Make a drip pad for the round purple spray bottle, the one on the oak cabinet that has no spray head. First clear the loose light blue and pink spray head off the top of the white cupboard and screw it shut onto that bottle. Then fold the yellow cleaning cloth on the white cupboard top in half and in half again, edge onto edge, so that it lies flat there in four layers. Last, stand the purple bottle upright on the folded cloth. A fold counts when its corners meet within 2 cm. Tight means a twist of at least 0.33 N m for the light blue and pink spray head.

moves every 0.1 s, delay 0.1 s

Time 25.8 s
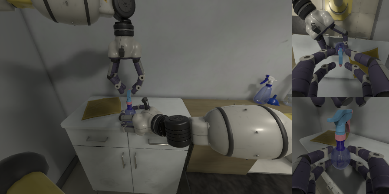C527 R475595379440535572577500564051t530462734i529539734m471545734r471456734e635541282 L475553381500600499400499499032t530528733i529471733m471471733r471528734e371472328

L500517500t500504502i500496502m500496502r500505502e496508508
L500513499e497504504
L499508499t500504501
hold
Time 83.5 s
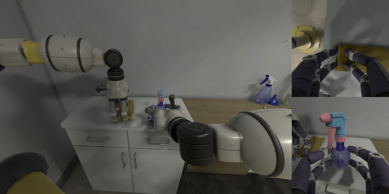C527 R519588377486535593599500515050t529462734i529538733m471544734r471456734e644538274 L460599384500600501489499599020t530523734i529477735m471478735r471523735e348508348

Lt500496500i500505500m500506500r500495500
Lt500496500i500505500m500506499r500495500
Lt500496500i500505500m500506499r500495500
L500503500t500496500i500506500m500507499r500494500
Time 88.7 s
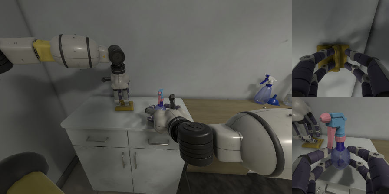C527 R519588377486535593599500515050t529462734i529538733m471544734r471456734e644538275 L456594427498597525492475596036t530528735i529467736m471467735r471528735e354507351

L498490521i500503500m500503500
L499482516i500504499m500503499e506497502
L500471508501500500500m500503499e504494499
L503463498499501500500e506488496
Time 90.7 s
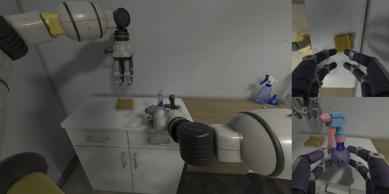C527 R519588377486535593599500515050t529462734i529538733m471544734r471456734e644538275 L464556421500600500505500600023t530524735i529476735m471475735r471524735e372496352

L475526506t500498499i500504499m500503499r500497499e476518501
L472530506t500493497i500512495m500511496r500489496e474521502
L469534507t500498499i500504498m500504499r500496499
L469533507t500494498i500509497m500509497r500491497
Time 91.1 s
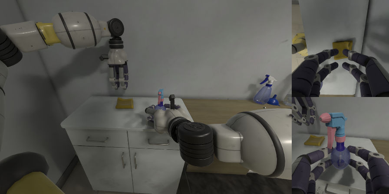C527 R519588377486535593599500515050t529462734i529538733m471544734r471456734e644538274 L454567424500600500505500600010t530519733i529483733m471482733r471518733e362502352

L471532507t500491497i500512495m500512495r500488495
L473531506t500504502i500495503m500496502r500504502
L481529505t500506503i500491504r500508504e485517501
L491525504e492514503
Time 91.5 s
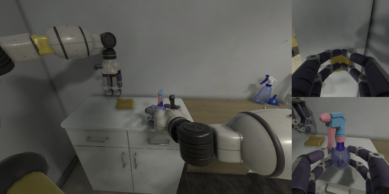C527 R519588377486535593599500515050t529462734i529538733m471544734r471456734e644538274 L441582427501600500505500600000t530514732i529490731m471488731r471512731e351510351

L497523503t500501501i500496501e496510503
L500520502
L500515502
L500511502
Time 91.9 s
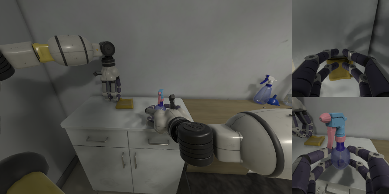C527 R519588377486535593599500515050t529462734i529538733m471544734r471456734e644538274 L439592428500600500505500600012t530519735i529482734m471482734r471518735e349515352

L500506503
L499502505
L499500506
L500500506
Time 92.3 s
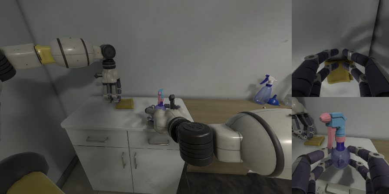C527 R519588377486535593599500515050t529462734i529538733m471544734r471456734e644538274 L439595430500600500505500600012t530519735i529481734m471482734r471518735e349516353

hold
L500500501
hold
hold
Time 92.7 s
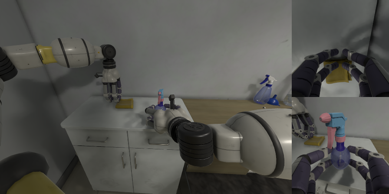C527 R519588377486535593599500515050t529462734i529538733m471544734r471456734e644538275 L438595432500600500505500600012t530519735i529481734m471482734r471518735e350516353

L500500503
L499500505
L499500505
L500500505
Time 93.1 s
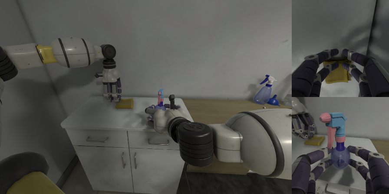C527 R519588377486535593599500515050t529462734i529538733m471544734r471456734e644538274 L438595433500600500505500600012t530519735i529481734m471482734r471518735e351516354

hold
hold
L499500500
hold
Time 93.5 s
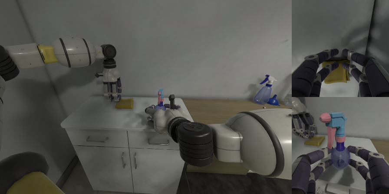C527 R519588377486535593599500515050t529462734i529538733m471544734r471456734e644538274 L438595434500600500505500600012t530519735i529481734m471482734r471518735e352516354

hold
hold
L500493501t500511500i500488500m500488500r500512500
L500486503500500501500t500515500i500485500m500484500r500515500
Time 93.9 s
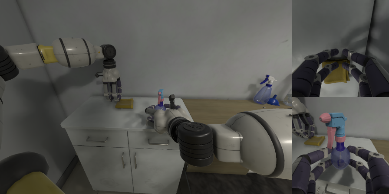C527 R519588377486535593599500515050t529462734i529538733m471544734r471456734e644538274 L438595434500600500505500600013t530519735i529481734m471481734r471519735e351516354

L502480503r500513500e507494501
L506478502e508494501
L515477497
L528475490
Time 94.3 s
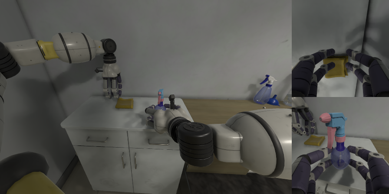C527 R519588377486535593599500515050t529462734i529538733m471544734r471456734e644538274 L440586435500600500505500600042t530534735i529467735m471466734r471534735e354513354

L537475484
L539478483e524483502
L535481485e522487503
L531483487e519489502
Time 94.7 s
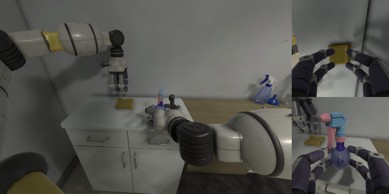C527 R519588377486535593599500515050t529462734i529538733m471544734r471456734e644538275 L455576428499600500505500600042t530534735i529466735m471466734r471534735e363505355

L523487490
L515492493
L507497497
hold
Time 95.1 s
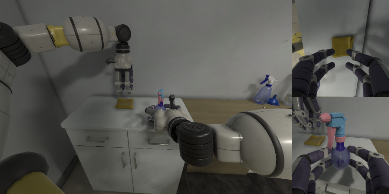C527 R519588377486535593599500515050t529462734i529538733m471544734r471456734e644538275 L464571424499600500505500600042t530534735i529466735m471466734r471534735e370501355

hold
hold
L499494499t500498499i500502499m500502500r500497499
R499500500 L499488499500501500500t500494498i500507498m500506498r500492498
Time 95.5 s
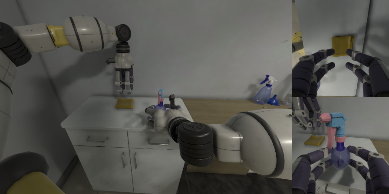C527 R519588377486535593599500515050t529462734i529538733m471544734r471456734e644538274 L464571424499600500505500600042t530534735i529466734m471466734r471534735e370501355

R495499503500499500500 L500484498500505500500t500498500i500502500m500502500r500497500
R490498507500498500500 L500484498500510500500t500496499i500506498m500506498r500494498
R484498511500497500500 L499483499500516500500t500502501i500498501m500498501r500503501e501500500
R479497514500496500500 L498481499500521500500m500498501e502501501
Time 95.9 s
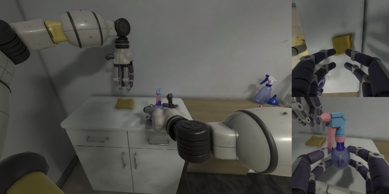C527 R516587379484535592599500517050t529462734i529538733m471544734r471456734e643538275 L464564424500600500516500599032t530529734i529472733m471471733r471528733e371499354

R474496517500495500500 L499479498500527500500e503500501
R472495520500494500500 L499478497500531501500i500498501e504499501
R470496521500494500500 L499476497500533501500e506498502
R470496522501494501500 L499475497499533501500e506497501
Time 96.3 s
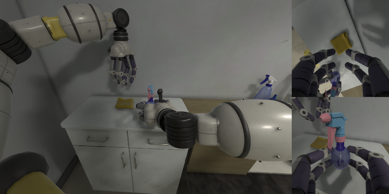C527 R504586387478536591597499524050t529462734i529538733m471544734r471456734e636538280 L463554423500600500556500583037t530532734i529469734m471468734r471531734e371499354

R470497523501493501500 L498478495499533500500e504498501
R471498524501493501500 L498482492499533500500
R471499524500493501500e482504510 L496485492500532500500
R471500524500494501500e480502510 L496487492500531500500
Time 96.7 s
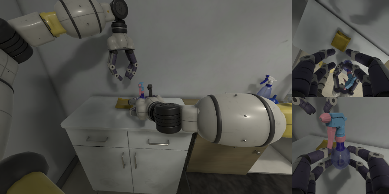C527 R490585398470536589595500532050t529462734i529538733m471544734r471456734e628539285 L462545420500600499590500544038t530532734i529468735m471468734r471531734e373499354

R472500524501494500500e480504510 L497489492500528500500e498495495
R473501525501494500500e480506510 L497491493499523500500e499491493
R474501526501494501500e479506510 L498492493499515500500
R473501526501494501500 L497495494500508500500
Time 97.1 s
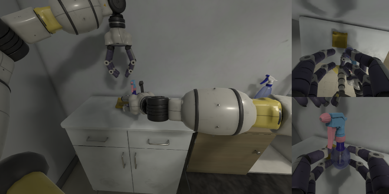C527 R478585409463536586592500539050t529462734i529538733m471544734r471456734e617539290 L461540417500600499600500506038t530532734i529468735m471468734r471531734e371497353

R474503526501494501500 L498498497500503500500
R476503525501495501500
R478502524501495501500 L501500499
R481502520501496500500e480502506
